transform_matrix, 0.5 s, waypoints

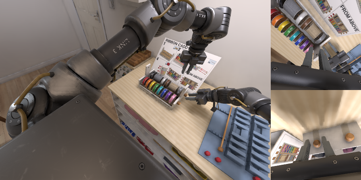R 667 33 56, 7 69 -72, -100 10 0, 34. L 664 125 233, 0 0 -100, 49 -87 0, 18. Base. Head 40 50. Camera 110 50 627, 49 41 -77, 64 -77 0
right matrix: -0.071 -0.995 0.069 0.667 -0.717 0.099 0.690 0.033 -0.693 -0.001 -0.721 0.056; gripper: 0.034
left matrix: 0.871 0.492 -0.003 0.664 0.492 -0.871 -0.001 0.125 -0.003 -0.001 -1.000 0.233; gripper: 0.018
base: 0.000 0.000 0.000
head: 0.697 0.873

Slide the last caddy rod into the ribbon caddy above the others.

right matrix: 0.074 -0.971 0.226 0.627 -0.804 0.077 0.590 0.023 -0.590 -0.225 -0.775 0.119; gripper: 0.037
left matrix: 0.871 0.492 -0.003 0.664 0.492 -0.871 0.000 0.124 -0.002 -0.002 -1.000 0.233
head: 0.695 0.873
